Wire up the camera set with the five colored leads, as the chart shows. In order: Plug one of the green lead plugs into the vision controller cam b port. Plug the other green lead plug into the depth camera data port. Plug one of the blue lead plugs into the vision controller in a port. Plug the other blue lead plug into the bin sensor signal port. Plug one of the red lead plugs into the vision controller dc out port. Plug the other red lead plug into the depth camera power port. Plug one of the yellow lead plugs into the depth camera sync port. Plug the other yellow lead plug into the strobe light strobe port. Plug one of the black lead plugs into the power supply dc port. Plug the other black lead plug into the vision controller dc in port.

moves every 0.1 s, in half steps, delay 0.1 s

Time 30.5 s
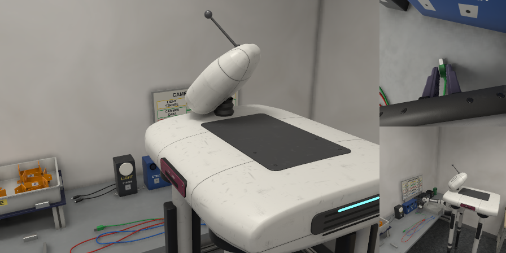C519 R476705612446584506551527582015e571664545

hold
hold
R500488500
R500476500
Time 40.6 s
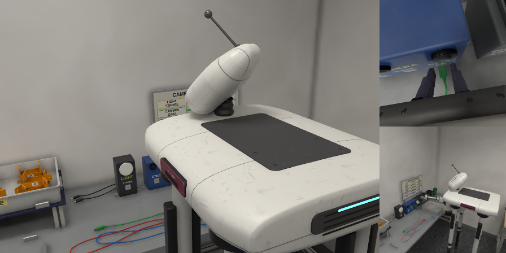C519 R489693640479584550592500540031e568654551

R498532496e501510497
R499518498500498500500
hold
hold
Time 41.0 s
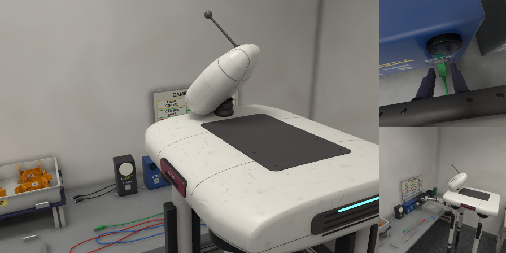C519 R488698640478584550592500540031e568656550

R500500500500500500469
hold
hold
hold
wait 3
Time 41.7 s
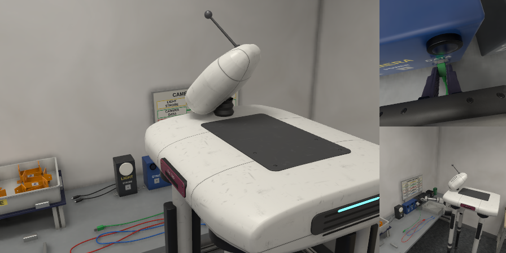C519 R488698640478584550592500540016e568656550

hold
R504500489
R507494482
R508474483
R511452495
